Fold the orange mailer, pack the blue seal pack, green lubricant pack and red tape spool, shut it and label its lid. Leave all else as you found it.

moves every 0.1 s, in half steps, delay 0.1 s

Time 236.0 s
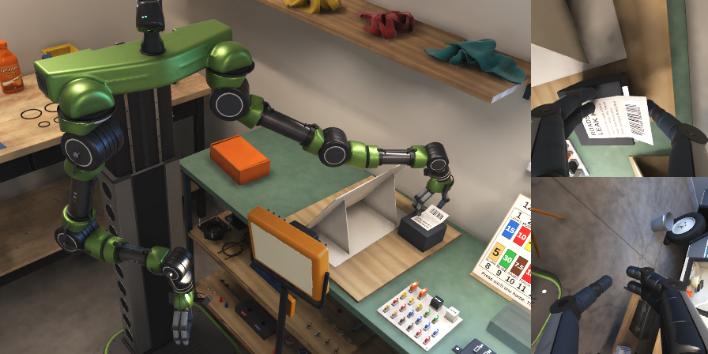C536 R456839501504577437481438424019t500481645i512518647m488518646e370788555 L659807621484599494593517532060t500538645i512462646m488461646e565742617

L501488496501488497500t500494500i500505500m500504500
L501488496501490497500t500499500i500501500m500501500
L501490496501490497500t500495500i500504500m500504500
L499490496500490500500t500498500i500504500m500504500
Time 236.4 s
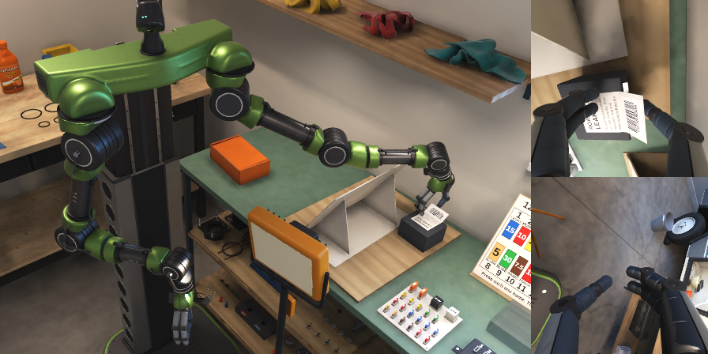C536 R456839501504577437481438424019t500481645i512518647m488518646e370788555 L659806621485599494591516539054t500535645i512464646m488463646e565742616

L499490496500488500500t500496500m500505500
L499490496502488499500t500496500i500505500m500505500
L499492496501488497500t500495500i500504500m500505500
L497494497501488497500t500496500i500504500m500505500
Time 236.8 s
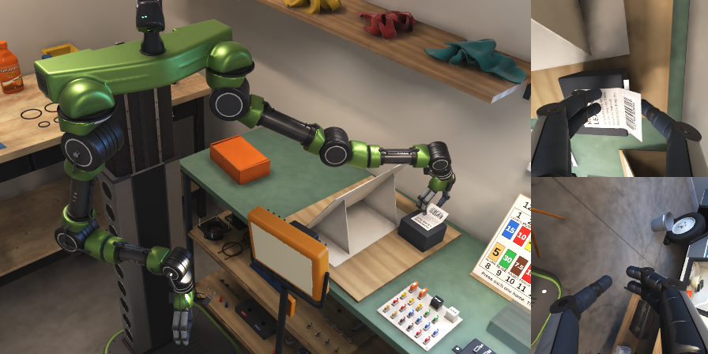C536 R456839501504577437481438424019t500481645i512518647m488518646e370788555 L660805620486599494588515544045t500531645i512469646m488468647e565741615

L497494497501488497500t500495500i500504500m500505500
L497494497499490498500t500496500i500504500m500505500
L497494499499490498500t500495500i500504500m500505500
L497494499499490498500t500496500i500504500m500505500
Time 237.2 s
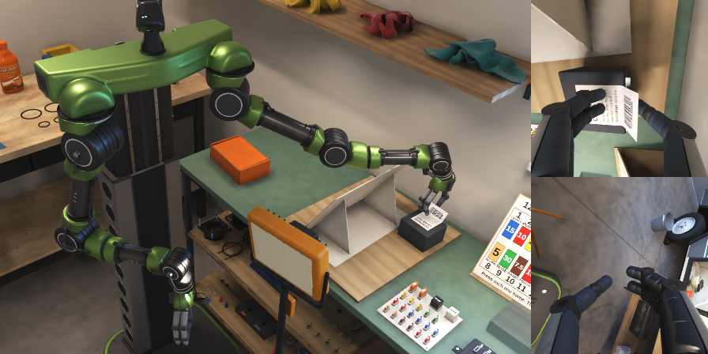C536 R456839501504577437481438424019t500481645i512518647m488518646e370788555 L660804619488599493586514550034t500525645i512474646m488474646e565741615

L499494498501488497500t500495500i500504500m500505500
L499492498502488499500t500496500i500504500m500505500
L500492500502488499500t500495500i500504500m500505500
L498492501502488499500i500504500m500505500
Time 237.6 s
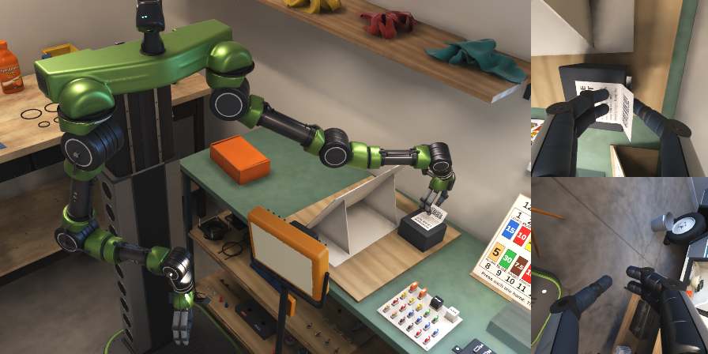C536 R456839501504577437481438424019t500481645i512518647m488518646e370788555 L661804619489599493582513555024t500520645i512479646m488480646e566740614

L498494501i500504500m500503500
Li500499500m500501500
L497494499499498498500t500496499i500502500m500502499
L496496499t500499500i500503500m500501500
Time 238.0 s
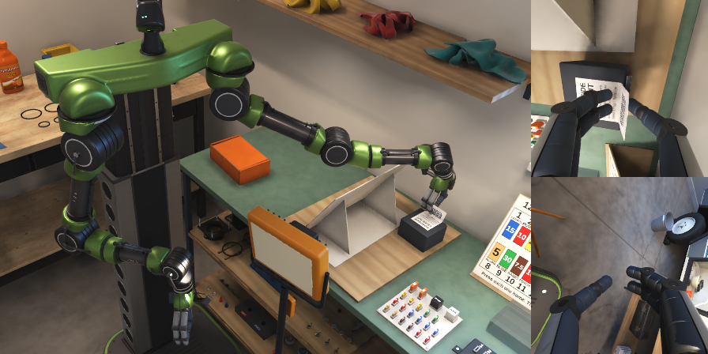C536 R456839501504577437481438424019t500481645i512518647m488518646e370788555 L661803619489599493580513559018t500517645i512481646m488484646e566740614

Lt500496500m500504500
Lt500496500i500504500
L496498501t500496500i500504500m500504500
Lt500496500i500504500m500504500
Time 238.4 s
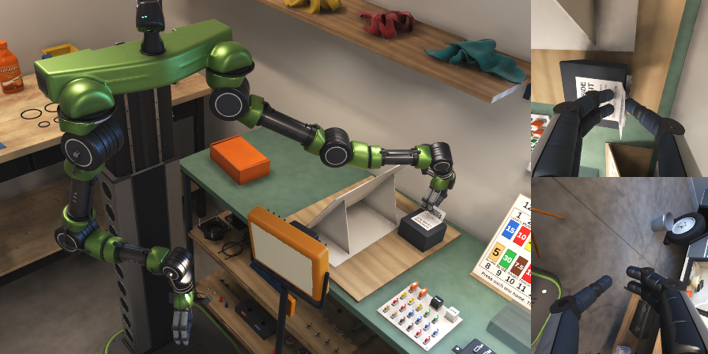C536 R456839501504577437481438424019t500481645i512518647m488518646e370788555 L661803619490599493580512559009t500513645i512485646m488487646e566740614

Lt500496500i500504500m500504500
Lt500496500i500504500m500504500
Lt500496500i500504500m500505500
Lt500497500i500504500m500505500
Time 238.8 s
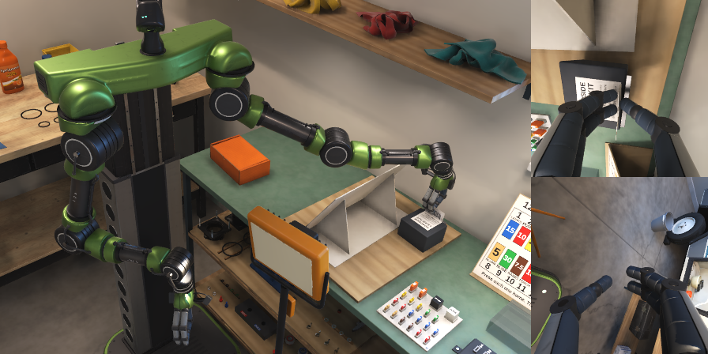C536 R456839501504577437481438424019t500481645i512518647m488518646e370788555 L661803619490599493580512559000t500508645i512490646m488491646e566740614

Lt500501500i500504500m500501500
Li500505500m500500499
Lt500496498i500501499m500503498
Lt500492497i500502498m500506498
